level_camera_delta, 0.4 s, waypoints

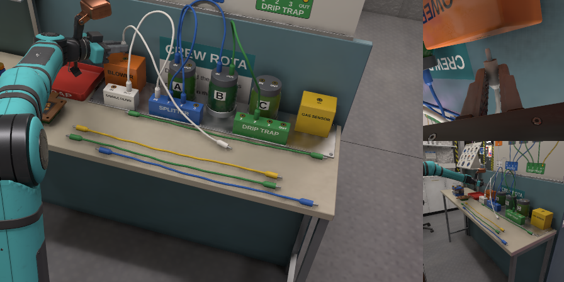R -223 707 1197, 74 24 62, -64 0 77, 14. Camera 860, 5 67 74, 100 -7 0

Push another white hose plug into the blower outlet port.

R503502501500500500486
